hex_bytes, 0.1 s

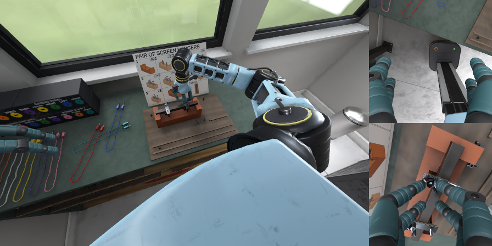R -8 496 449, 0 100 0, 62 0 -78, 14, tips 19 -15 131, 19 15 131, -19 15 131, -19 -15 131. L -342 250 62, 0 100 0, 81 0 59, 112, tips 19 66 131, 19 -66 131, -19 -66 131, -19 66 131. Base. Head -36 58. Camera 629, 0 85 52, 100 0 0

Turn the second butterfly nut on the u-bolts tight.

80E7C77FF7FD802ADBE04800800800800800800800800800800800800800800800800800800000800800800800800800800800800800800800800800800800800
